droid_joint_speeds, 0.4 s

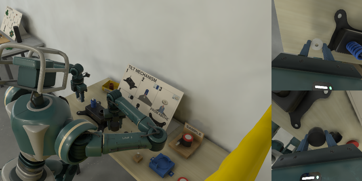R joints 87 45 -78 129 -86 99 -151, 332 -142 59, 0 0 -100, 82 -57 0, 51. L joints 96 54 -89 124 96 -93 64, 366 195 58, -1 0 -100, -10 -100 0, 41. Torso joints 254. Base. Camera -284 -748 926, 64 50 -58, 64 -77 5

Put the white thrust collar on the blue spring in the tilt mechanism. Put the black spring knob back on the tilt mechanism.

[0.00, 0.00, 0.00, 0.00, -0.01, 0.00, 0.00, 0.63, 0.29, -0.10, 0.12, -0.12, 0.33, -0.20, 0.02, 0.72, 0.002, 0.000, 0.000, 0.000]
